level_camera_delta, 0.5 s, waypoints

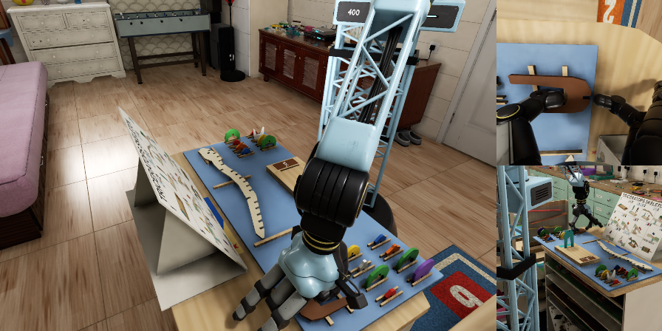R 106 543 328, -4 100 -1, -89 -4 -45, 47, tips 0 -36 158, 30 124 157, 0 34 160, -30 125 157. Base. Camera 1348, 0 56 83, 100 1 0

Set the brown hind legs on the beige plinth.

R500500500500500500493t500500500i500500501m500492500r500499500 B500500500
